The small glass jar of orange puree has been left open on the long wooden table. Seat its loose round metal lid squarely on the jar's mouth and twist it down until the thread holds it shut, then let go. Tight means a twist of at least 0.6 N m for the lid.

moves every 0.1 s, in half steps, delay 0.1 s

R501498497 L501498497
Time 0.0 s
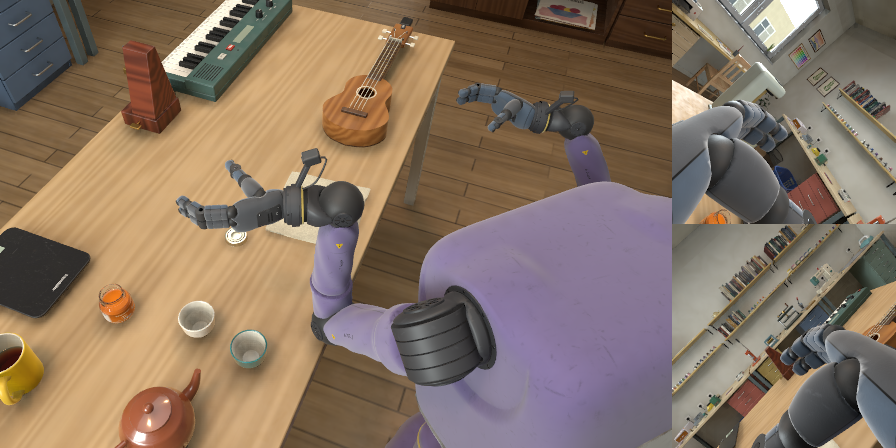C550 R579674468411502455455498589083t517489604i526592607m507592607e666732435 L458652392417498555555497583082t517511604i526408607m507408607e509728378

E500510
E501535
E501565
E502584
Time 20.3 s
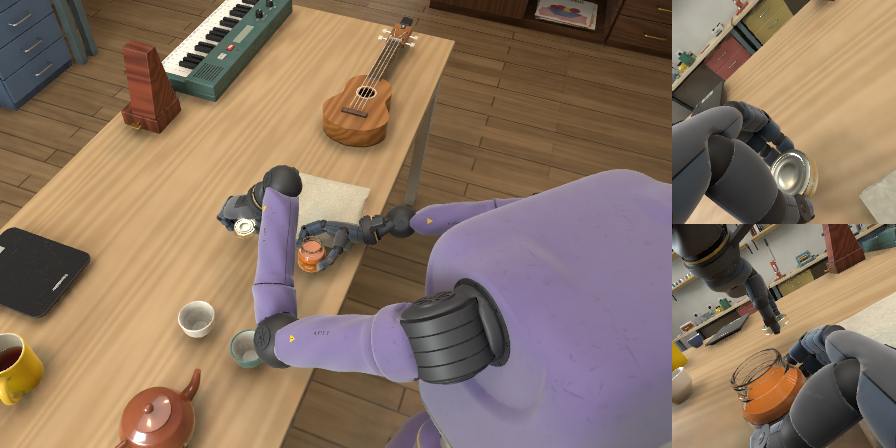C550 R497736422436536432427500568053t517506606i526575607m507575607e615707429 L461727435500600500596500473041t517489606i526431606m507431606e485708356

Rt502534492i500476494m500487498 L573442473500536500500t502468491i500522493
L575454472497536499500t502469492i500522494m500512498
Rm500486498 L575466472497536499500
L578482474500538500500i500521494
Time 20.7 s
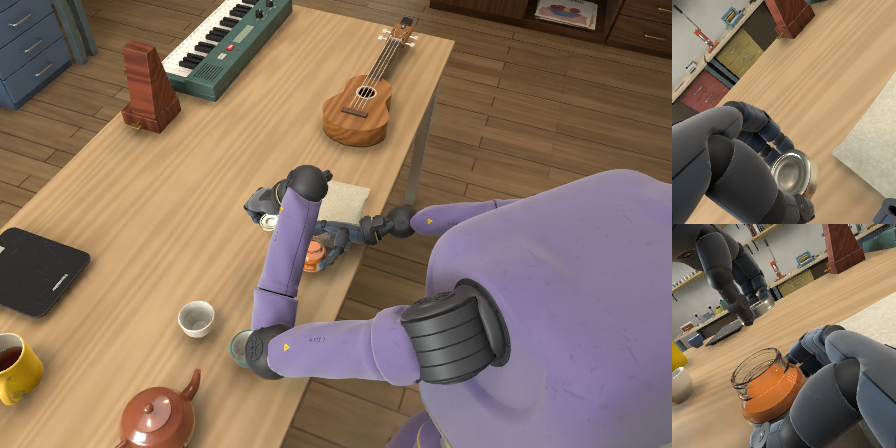C550 R497736422436536432427500568052t518507606i526575607m507575607e615708429 L476716429500600500585500448042t517489606i526431607m507431607e482706351

L576496474500536500500t501470492
L570502476499532498500
L561504479499528498500
L545504485500522500500
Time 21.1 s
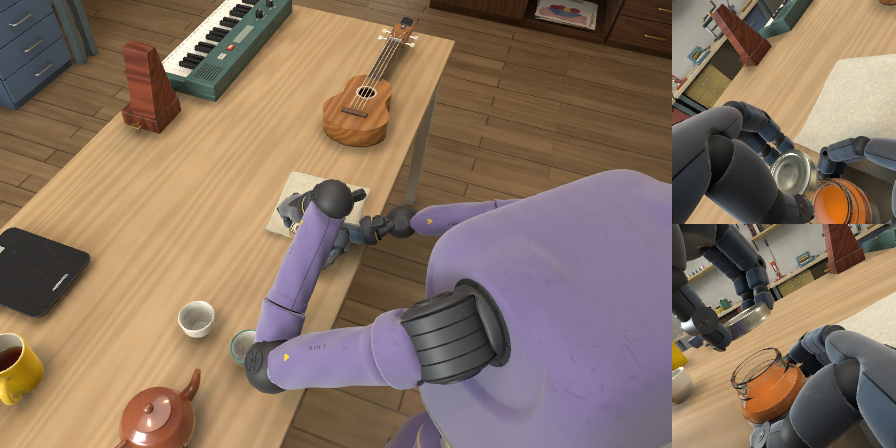C550 R497736422436536432427500568052t518507606i526575607m507575607e615708429 L492716424500600500569500427042t517488606i526431607m507431607e483708346

L528502490500514500500
L513498494
hold
L502496499
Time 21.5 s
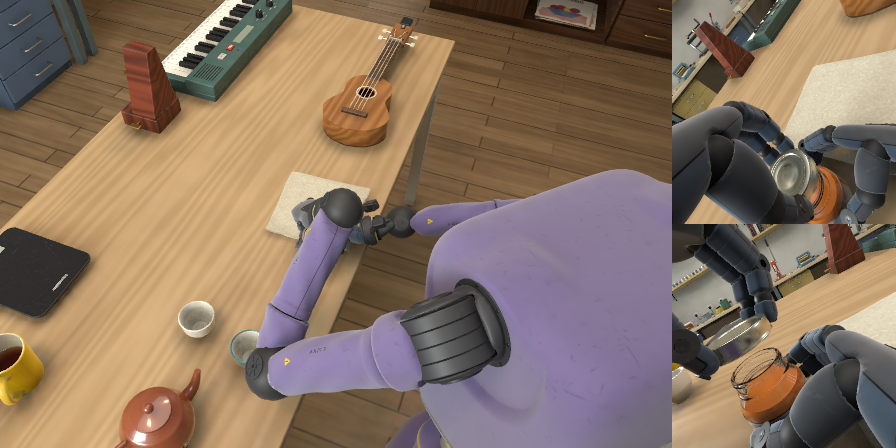C550 R497736422436536432427500568052t518507606i526575607m507575607e615708429 L497716422500600500562500422042t516488606i526431607m507431607e483709343

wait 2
Rt500533493
hold
L504496501
hold
L502498499
hold
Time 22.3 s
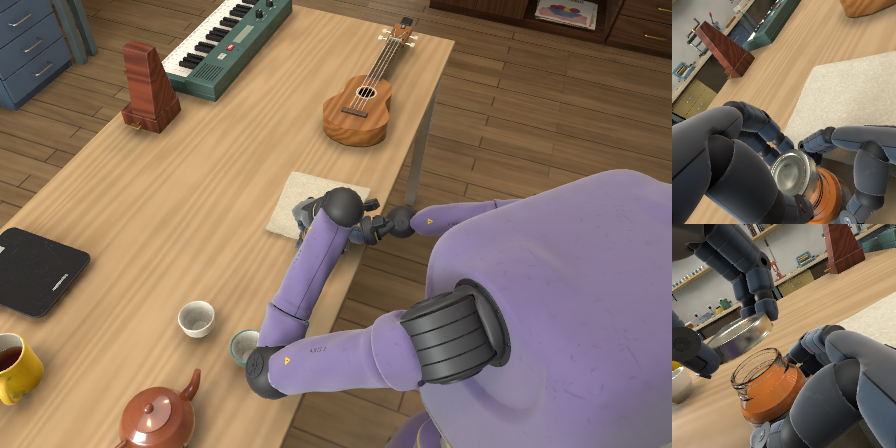C550 R497736422436536432427500568052t517507606i526575606m507575606e615708429 L497716422500600500562500422042t516488606i526431607m507431607e483709344

hold
L501502497
L499506496
L496512495
L496514495
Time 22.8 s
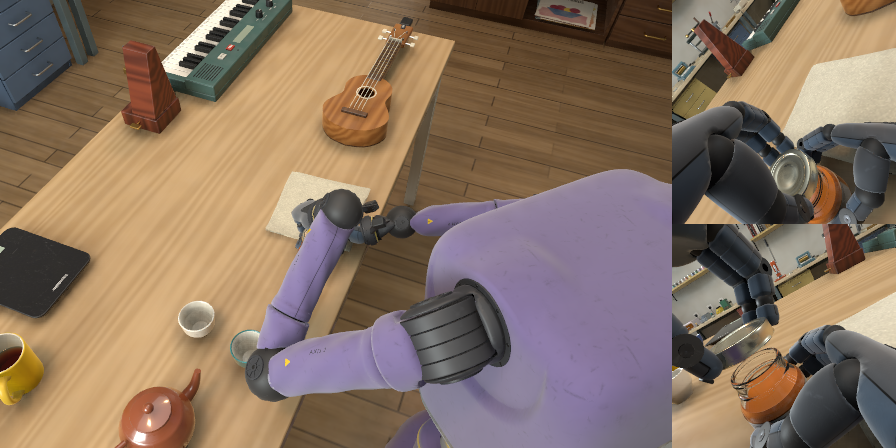C550 R497736422436536432427500568052t517507606i526575606m507575606e615708429 L497717422500600500562500422042t516488606i526431607m507431607e483709343

L499514496
L502512499
L504512499
L504512499
